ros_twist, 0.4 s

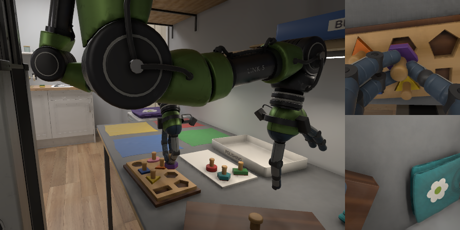R 481 -221 947, 48 0 -88, 88 0 48, 126, tips 0 -75 146, 12 74 147, -12 74 147. L 297 63 881, 3 5 -100, -14 -99 -6, 3, tips 0 11 144, 12 -11 146, -12 -7 146. Base. Camera 26 -508 1147, 43 88 -20, 90 -43 1

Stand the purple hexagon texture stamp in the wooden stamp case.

right_twist: {linear: {x: 0.000, y: 0.000, z: 0.000}, angular: {x: 0.00, y: 0.00, z: 0.00}}
right_gripper: {position: 0.126}
right_thumb: {thumb_x: 0.000, thumb_y: 0.000, thumb_z: 0.000}
right_index: {index_x: 0.000, index_y: 0.000, index_z: 0.000}
right_middle: {middle_x: 0.000, middle_y: 0.000, middle_z: 0.000}
left_twist: {linear: {x: 0.000, y: 0.000, z: -0.017}, angular: {x: 0.00, y: 0.00, z: 0.00}}
left_gripper: {position: 0.000}
left_thumb: {thumb_x: 0.000, thumb_y: 0.000, thumb_z: 0.000}
left_index: {index_x: 0.000, index_y: 0.000, index_z: 0.000}
left_middle: {middle_x: 0.000, middle_y: 0.000, middle_z: 0.000}
cmd_vel: {linear: {x: 0.000, y: 0.000}, angular: {z: 0.000}}
